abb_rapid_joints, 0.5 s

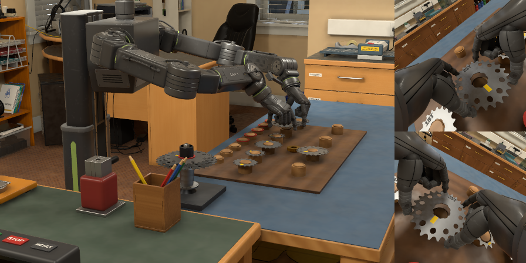R joints 78 29 -89 95 41 -68 96, 602 -42 52, 8 28 -96, 97 -25 0, 51, tips 11 -4 104, 12 82 105, 5 37 63, -8 33 55, -17 33 50. L joints 73 24 -76 71 80 -51 15, 631 23 53, -15 -25 -96, -85 53 0, 51, tips 11 5 104, 12 -82 105, 5 -37 62, -8 -33 55, -18 -33 50. Torso joints 706. Base. Camera 828 -1992 557, -25 93 -26, 97 25 -1
T_ROB_R: MoveAbsJ [77.6,29.1,-89.3,95.4,41.0,-67.7,96.1], vmax, fine, tool0;
T_ROB_R: g_MoveTo 50.7;
T_ROB_R: Set_thumb [11.0,-3.8,103.9];
T_ROB_R: Set_index [11.9,82.3,104.9];
T_ROB_R: Set_middle [5.2,36.7,62.9];
T_ROB_R: Set_ring [-7.9,33.5,55.3];
T_ROB_R: Set_little [-17.2,32.9,50.1];
T_ROB_L: MoveAbsJ [72.7,24.4,-76.3,70.7,80.3,-50.9,15.2], vmax, fine, tool0;
T_ROB_L: g_MoveTo 51.4;
T_ROB_L: Set_thumb [10.9,4.5,104.1];
T_ROB_L: Set_index [11.9,-82.2,105.1];
T_ROB_L: Set_middle [5.2,-36.7,62.2];
T_ROB_L: Set_ring [-8.2,-33.5,55.3];
T_ROB_L: Set_little [-18.0,-33.0,49.7];
Set_torso [706.5];
Set_base [0.0,0.0,0.0];

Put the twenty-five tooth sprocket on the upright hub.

T_ROB_R: MoveAbsJ [83.0,33.4,-86.7,90.2,61.3,-55.3,63.3], vmax, fine, tool0;
T_ROB_R: g_MoveTo 47.2;
T_ROB_R: Set_thumb [14.1,-1.3,105.4];
T_ROB_R: Set_index [12.6,80.7,105.5];
T_ROB_R: Set_middle [5.2,37.5,62.4];
T_ROB_R: Set_ring [-8.0,33.5,54.8];
T_ROB_R: Set_little [-17.6,32.9,49.6];
T_ROB_L: MoveAbsJ [78.5,26.8,-79.6,85.1,60.5,-58.2,56.4], vmax, fine, tool0;
T_ROB_L: g_MoveTo 36.2;
T_ROB_L: Set_thumb [14.0,0.9,104.8];
T_ROB_L: Set_index [13.1,-80.6,105.5];
T_ROB_L: Set_middle [5.2,-36.9,62.0];
T_ROB_L: Set_ring [-8.2,-33.6,55.1];
T_ROB_L: Set_little [-17.8,-33.0,49.8];
Set_base [0.0,0.1,0.0];
